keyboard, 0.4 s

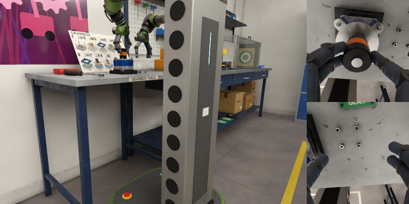R -69 -46 1313, 0 100 0, 67 0 74, 92, tips 0 -55 146, 12 54 146, -12 54 147. L -182 -71 1194, 0 100 0, 67 0 75, 33, tips 0 26 145, 12 -24 146, -12 -25 146. Base. Camera 918, 0 20 98, 100 -1 0

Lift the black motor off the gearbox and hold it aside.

L> r24 x15 thumb 0 -2 -1 index 0 3 -1 middle 0 3 -1
